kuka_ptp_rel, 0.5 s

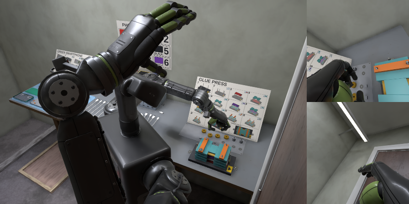R joints 51 140 51 91 -55 73 -140, 56 -198 771, 91 15 -39, 39 4 92, 96, tips 15 -12 123, 21 106 124, 4 106 125, -13 107 122, -28 104 102. L joints 89 38 -91 104 66 -60 41, 516 69 136, -1 1 -100, -85 53 1, 15, tips 17 -26 107, 17 -68 108, 6 -43 74, -10 -41 66, -22 -39 59. Torso joints 443. Base. Camera -173 -555 920, 38 74 -55, 87 -49 -4

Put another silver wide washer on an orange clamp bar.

R: PTP_REL {A1 -0.09, A2 0.13, A3 0.04, A4 -0.17, A5 0.04, A6 0.00, A7 -0.06}
L: PTP_REL {A1 -7.85, A2 -6.64, A3 2.25, A4 -27.23, A5 21.82, A6 9.35, A7 -46.88}
L: GRIP(15.4)
